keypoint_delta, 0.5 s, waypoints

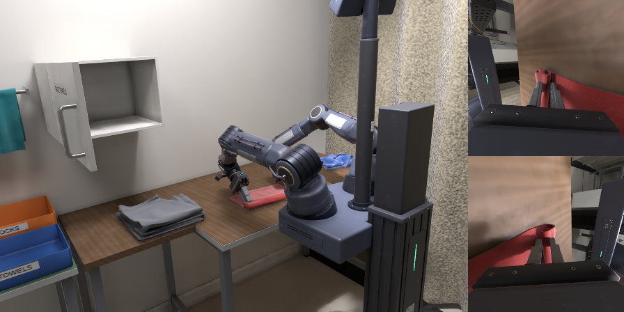R 235 636 1572, 38 65 -66, 32 -76 -57, 16. L 26 636 1452, 38 65 -66, -33 76 57, 16. Base. Camera 665, -2 28 96, 100 6 0

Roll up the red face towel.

R501458492474534546480549535 L502457493474536547480549536 B500500500
